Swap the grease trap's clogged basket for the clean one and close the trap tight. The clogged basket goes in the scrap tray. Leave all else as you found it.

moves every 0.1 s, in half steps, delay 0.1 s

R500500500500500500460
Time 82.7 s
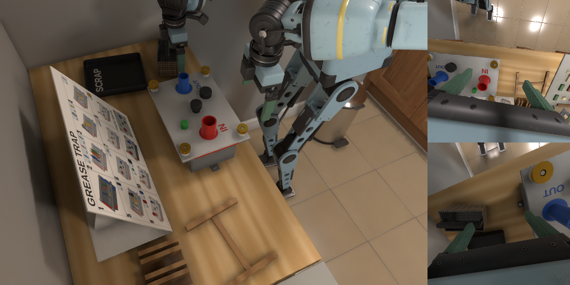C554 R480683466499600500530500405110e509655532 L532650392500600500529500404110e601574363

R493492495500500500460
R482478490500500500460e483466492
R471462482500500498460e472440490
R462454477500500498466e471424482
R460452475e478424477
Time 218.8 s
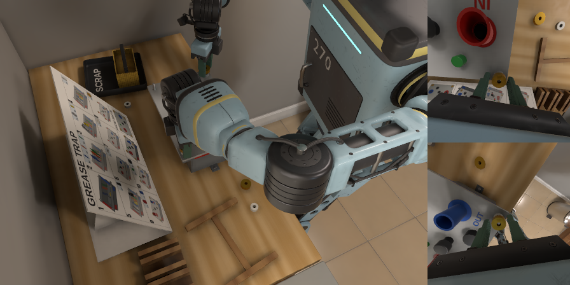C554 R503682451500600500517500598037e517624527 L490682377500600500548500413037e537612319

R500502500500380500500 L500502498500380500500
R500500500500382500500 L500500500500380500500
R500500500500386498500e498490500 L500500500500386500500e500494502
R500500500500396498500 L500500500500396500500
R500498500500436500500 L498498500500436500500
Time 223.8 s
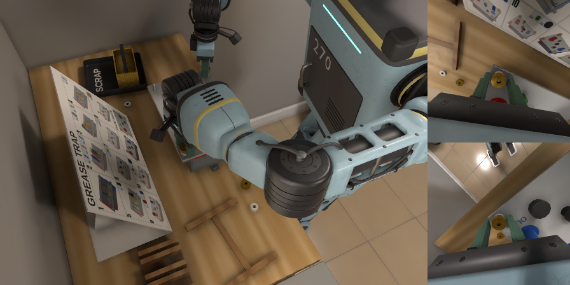C554 R503683451500600500518500402037e518629527 L490682377499600500424500565037e538614318

R500500500500380500500e498488500 L500500500500380500500
R500500500500380500500 L500500500500380500500
R500498500500380500500 L500500500500380500500e499494504
R500500500500380500500 L500502500500380498500
R500500500500380500500 L500500500500380500500
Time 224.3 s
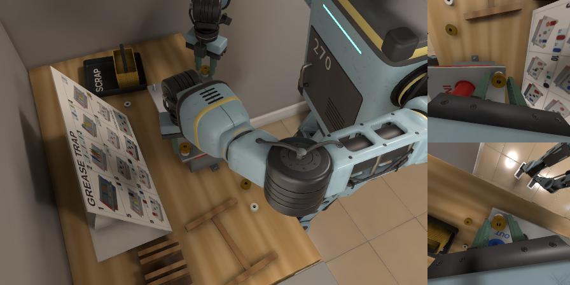C554 R503683451500600500596500473037e518626527 L490682377500600500408500460037e538613318

R500502500500380500500 L500500500500380500500e500496500
R500500500500382500500 L500500500500380500500
R500500500500382500500e498488498 L500498500500380500500
R500500500500380500500 L500500500500380500500
R500498500500380500500 L500498500500382500500e500492500
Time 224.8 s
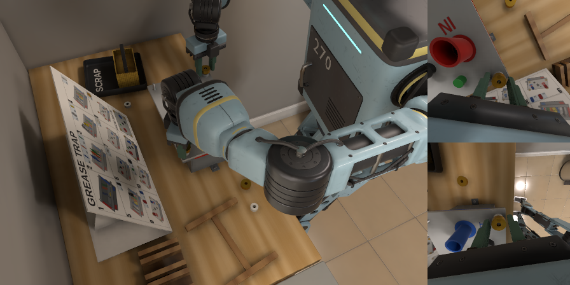C554 R503683451500600500567500574037e518624527 L490682377500600500495500400037e538613319

R500500500500380500500 L500500500500380500500
R500500500500380500500 L500500500500380500500
R500500500500380500500e498490500 L500502500500380500500e500494500
R500500500500380500500 L500500500500382500500
R500498500500380500500 L500498500500382500500
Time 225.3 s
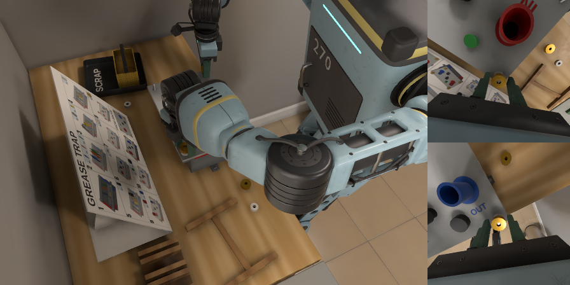C554 R503683451500600500463500593037e517623527 L490682377500600500587500451037e537611319

R500500500500386500500 L500500500500384500500e500494500
R500500500500398500500 L500500500500396500500
R500500500500436500500 L500500500500436500500
R500500500500476500500 L500500500500476500500
hold
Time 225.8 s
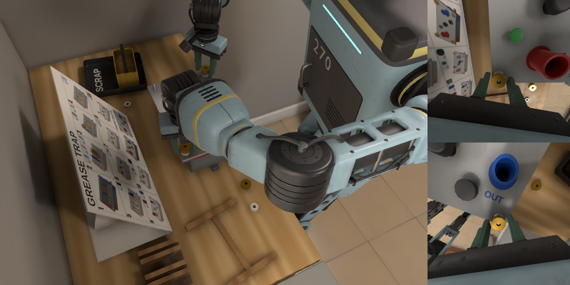C554 R503683451500600500411500546037e517623527 L490682377500600501598500521037e537611319

L500500500
R500500500500504498486 L500500500498506500486
R500500500500522498500 L500500500500524500500
R500500500500548500500 L500500500500546500500
R500500500500580502500e502498502 L500500500500578500500e500500500
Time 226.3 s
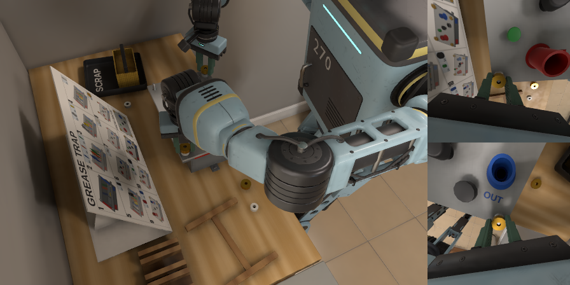C554 R503683451500600500420500560027e517623527 L490682377500600500600500504027e537611319

R500500500500604500500 L500500500500606500500
R500500500500618500495 L500500500500618500495
R500500500500620500500 L500500500500620500500e500502500
R500500500500620500500 L500500500500620500500
R500500500502620500500 L500500500500620498500
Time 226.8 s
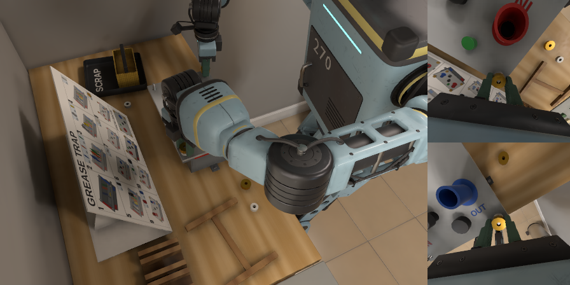C554 R503683451500600499513501599027e518624527 L490682377500600500553500415027e538612318

R500500500502618500500e498502498 L500500500500618498500e498502500
R500500500502620500500 L498500500500620500500
R500500500502620500500 L498500500500620500500
R500500500500620500500 L498500500500620500500e500500502
R500500500500620500500 L498500500500620500500
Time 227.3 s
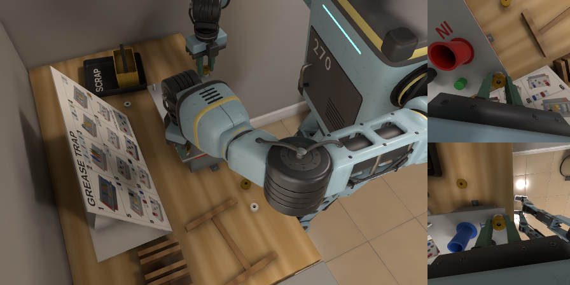C554 R503683451500600499594500533027e518626527 L490682377500600500447500415027e537613318

R500502500502620500500 L498500500500620500500
R500502498500620500500e498502498 L498500500500620500500e500502500
R500502498500620500500 L500500502500620500500
R498500500500620500500 L500500502500620500500
R498500500500620500500 L500500502500620500500e500498502
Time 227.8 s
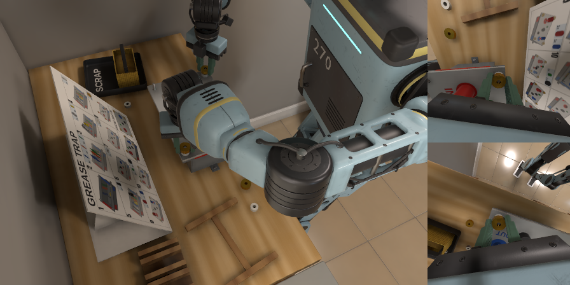C554 R503683451500600500571500430027e518627527 L490682377500600500400500509027e538614318

R498500500500620500500 L500500502500620498500
R498500500500620500500 L500500502500620498500
R498500500500620500500 L500500502500620500500e500502500
R498500500500620500500 L500500502500620500500
R498500500500620500500e498502498 L500500502500620498500
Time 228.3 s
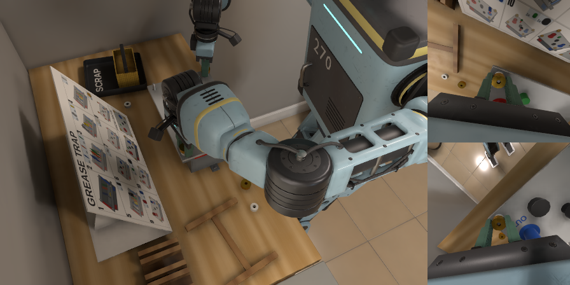C554 R503683451500600500469500405027e519630527 L490682377499600500465500594027e538614318

R498500500502620500500 L500500500500620498500e498500500
R498502500502616500500 L500500500500616500500
R498502502500604500500 L500500500500604500500
R498500502500564500500 L500500500500564500500
R498500502500524500500 L500500500500522500500
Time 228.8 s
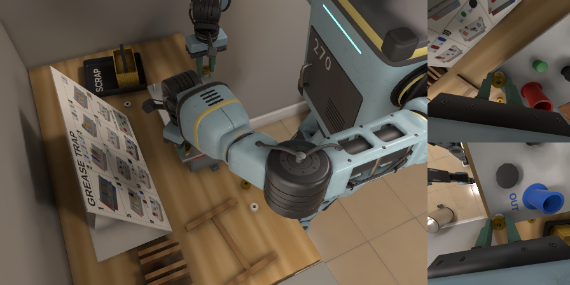C554 R503683451500600500405500468027e519631527 L490682377500600500553500585027e538615318

L500500500500504500500
hold
hold
R498500502500476500510 L500500500500478500510e500492502
R498500502500450500500 L500500500500450500500
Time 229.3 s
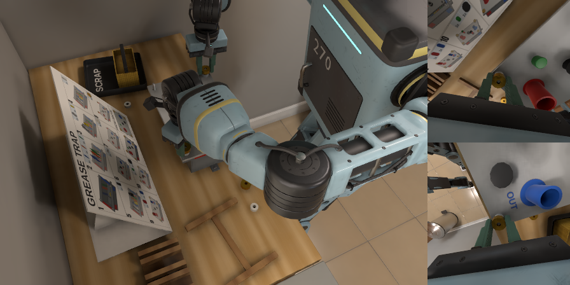C554 R503683451500600500407500464036e519631527 L490682377499600500549500587030e538615318

R500500500500420500500 L500500500500420500500
R502502500500394500500 L502502500500394500500e498500500
R500500500500382500500e496488499 L500498500500382500500
R500500500500380500500 L500498500500380500500
R500500500500380500500 L500500500500380500500e500498502
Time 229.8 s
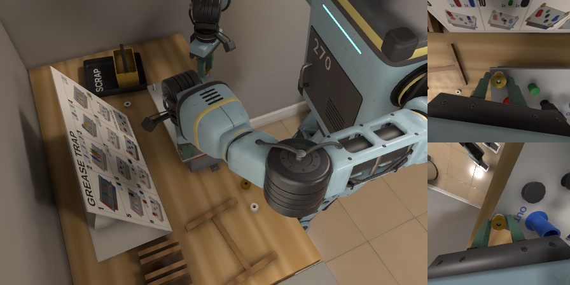C554 R503683451500600500474500403037e518629527 L490682377500600500459500591037e538614318

R500500500500380500500 L500502500500380500500
R500500500500380500500 L500500500500380500500
R500500500500380500500 L500502500500380500500e498496500
R500500500500380500500e496490499 L500500500500380500500
R500500500500380500500 L500498500500382500500
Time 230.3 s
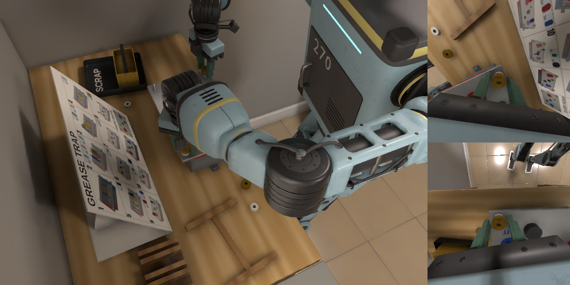C554 R503683451500600500576500434037e518627527 L490683377500600500400500503037e537614318

R500500500500382500500 L500498500500382500500
R500500500500380500500 L500500500500380500500e501496504
R500500500500380500500 L500500500500380500500
R500500500500380500500 L500498500500378500500
R502502500500380500500e496492499 L502504500500380498500e498498502
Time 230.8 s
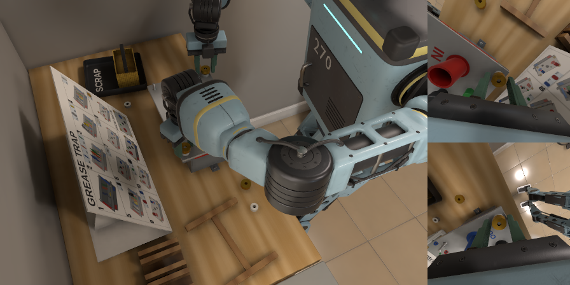C554 R503683451500600500592500538037e518626527 L490682377500600500453500412037e538613318

R500498500500380500500 L500500500500380500500
R498498500500380500500 L498498500498380500500
R500500500500380500500 L500500498498380500500e500494500
R500500500500380500500 L500500500500382500500
R500500500500380500500e498490500 L500498500500380502500
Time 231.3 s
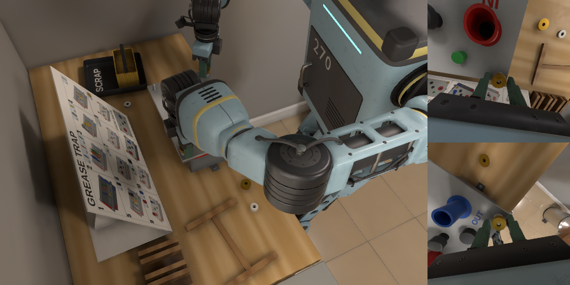C554 R503683451500600500506500600037e517624527 L490682377500600500558500418037e537612319

R500500500500380500500 L500500500500380500500
R500500500500380500500 L500502500500380500500e500494502
R500500500500386500500 L500502500500386500500
R500500500498398500500 L500498500500398500500
R500500500500436498500 L500500500500436500500
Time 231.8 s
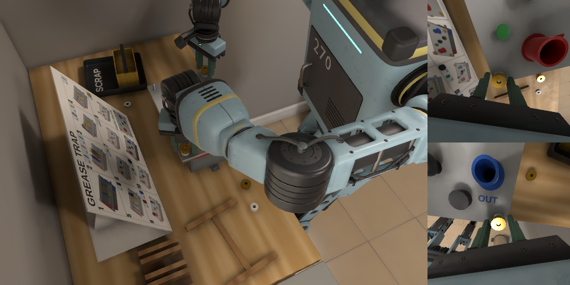C554 R503683451500600500416500555037e517623527 L490682377500600500599500510037e538612319

R500500500500476500500 L500500500500476500500
hold
hold
R500500500500524500486 L500500500500522500486e500494500
R500500500500550500500 L500500500500548500500
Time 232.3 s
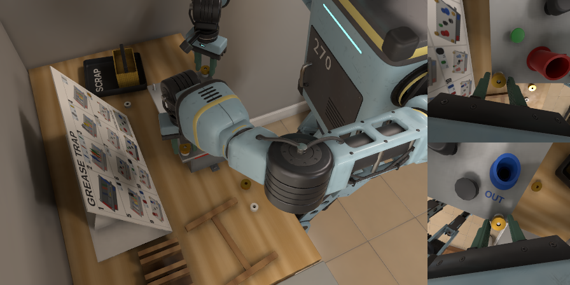C554 R503683451500600500414500551028e517623527 L490682377500600500599500515028e537611319

R500500500500580500500e500498500 L500500500500580500500
R500500500500606500500 L500500500500606500500
R500500500500618500495 L500500500500618500500
R500500500500620500500 L500500500500620500495e500500500
R500500500500620500500 L500500500500620500500
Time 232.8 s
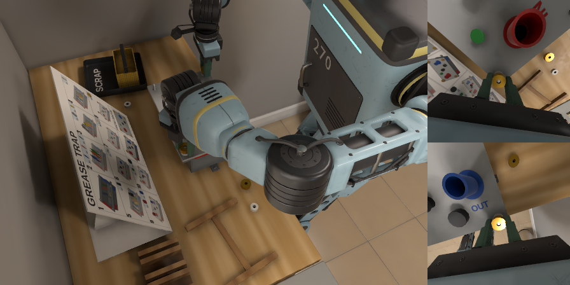C554 R503683451500600500490500600027e518624527 L490683377500600500571500429027e537612319

R500500500500620500500 L500500500500620500500
R500500500500620500500e500502500 L500500500500620500500e500502500
R500500500500620500500 L500500500500620500500
R500500500500620500500 L500500500500620498500
R500500500500620500500 L500500500500620498500e500502500
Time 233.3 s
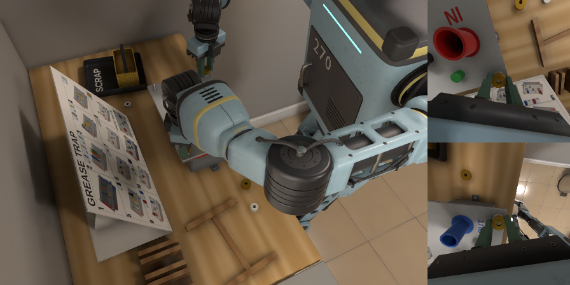C554 R503683451500600500585500553027e518625527 L490683377500600500468500405027e538613319

R500500500500620500500 L500500500500620500500
R500500500500620500500e500502498 L500500500500620500500e500498500
R500500500500620500500 L500500500500622500500
R500500500500620500500 L500500500500622498500
R500500500500622500500 L500500500500620498500e500502500
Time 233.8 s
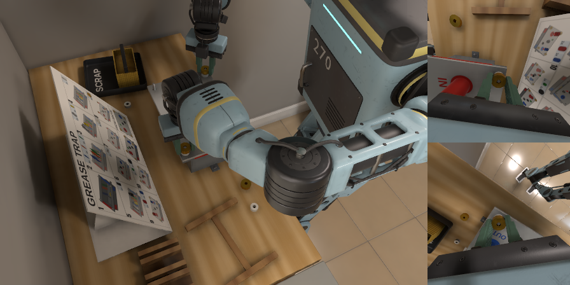C554 R503683451500600500585500447027e518627527 L490683377500600499401500488027e538614318

R498500500500620500500 L500500500500618500500
R498500500500620500500e500502498 L500500500500620500500
R498500500500620500500 L500500500500622498500
R498500500500620500500 L500500500500620498500e500498500
R498500500500620500500 L500500500500620498500
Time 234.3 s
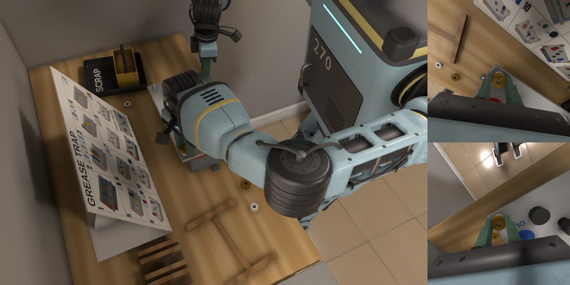C554 R503683451500600500490500400027e518629527 L490683377499600500445500583027e538614318

R500500500500620500500 L500500500500620498500
R498500500500620500500 L500500500500620498500e500500500
R498500500500616500500e500502498 L500500500500616498500
R498500500500604500500 L500500500500602500500
R500500500500564500500 L500500500500564500500
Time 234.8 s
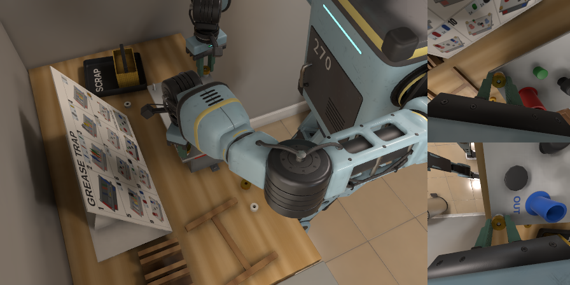C554 R503683451500600500408500460027e519631527 L490683377500600500545500589027e538615318

hold
hold
hold
R500500500500478500510 L500500500500478500510
R500500500500452500500 L500500500500452500500
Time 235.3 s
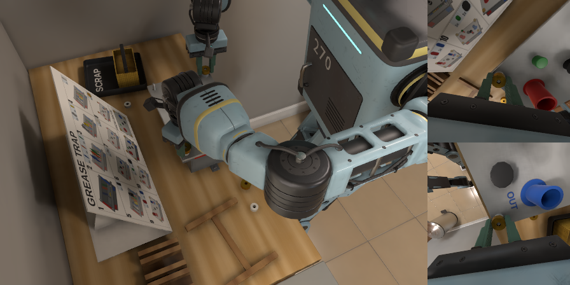C554 R503683451500600500407500464036e519631527 L490683377500600500549500587027e538615318

R500500500500420500500 L500500500500420500500e498494502
R500500500500394500500 L500500500500394500500
R500500500500382500500e498488500 L498498500500382500500
R500500500500380500500 L500500500500380500500
R498500500500380500500 L500500500500380500500e498494502
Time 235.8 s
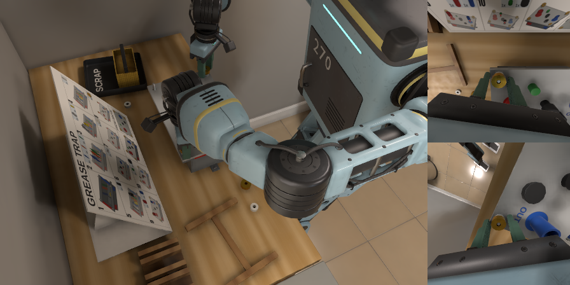C554 R503683451500600500474500403037e518629527 L490683377500600500459500591037e538615318

R500500502502382500500 L500502500500380500500
R500500502500380500500 L500500500500380500500
R500500500500380498500e498490500 L500500500500380500500e498496502
R500500500500380500500 L500500500498380500500
R500498498500380500500 L500498500498380500500
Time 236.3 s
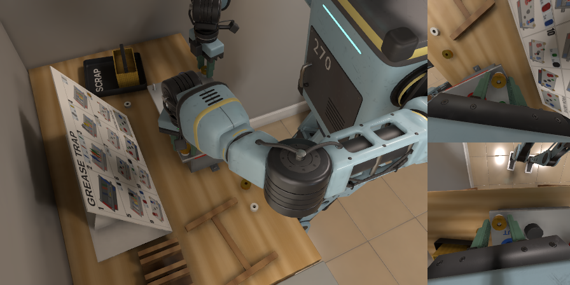C554 R503683451500600500575500434037e518627527 L490683377500600500400500504037e537614318

R500500500500380500500 L500500500500380500500e500498502
R500500500500380500500 L500500500500380500500
R500500500500380500500 L500500500500380500500
R500502500500380500500e496490499 L500502500500380500500e500496500
R500500500500380500500 L500500500500380500500
